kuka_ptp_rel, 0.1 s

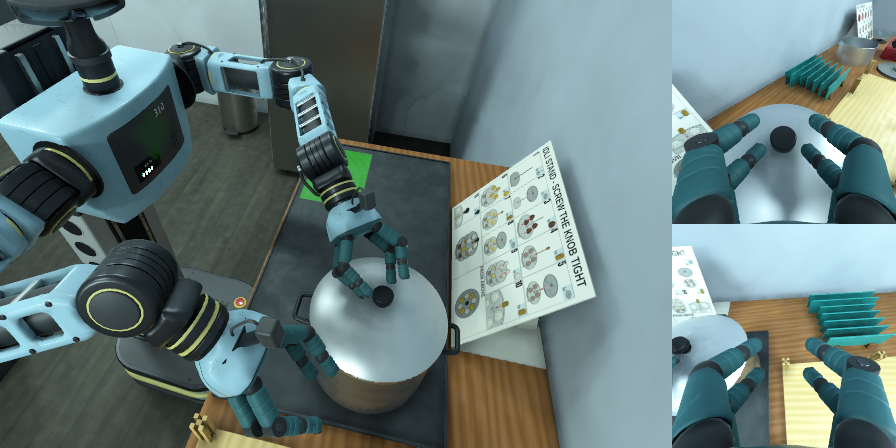R joints 140 76 -120 103 -97 61 -61, 585 -399 1110, 76 0 -64, 0 -100 0, 44, tips 19 -30 131, 19 30 131, -19 29 131, -19 -30 131. L joints 95 2 -87 68 -117 39 -55, 632 -190 1059, 63 -62 -47, -71 -71 0, 50, tips 19 33 131, 19 -33 131, -19 -28 130, -19 27 130. Torso joints 618. Base. Camera 630 -539 1556, -14 66 -74, 96 27 5

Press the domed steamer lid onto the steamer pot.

R: PTP_REL {A1 -0.02, A2 -0.07, A3 0.02, A4 -0.21, A5 0.14, A6 -0.02, A7 -0.15}
R: GRIP(43.7)
L: PTP_REL {A1 1.63, A2 3.10, A3 0.50, A4 4.73, A5 0.58, A6 1.76, A7 1.55}
L: GRIP(49.7)
L: SET_middle({middle_x 0.0, middle_y 1.3, middle_z 0.0})
L: SET_ring({ring_x 0.0, ring_y -1.4, ring_z 0.1})
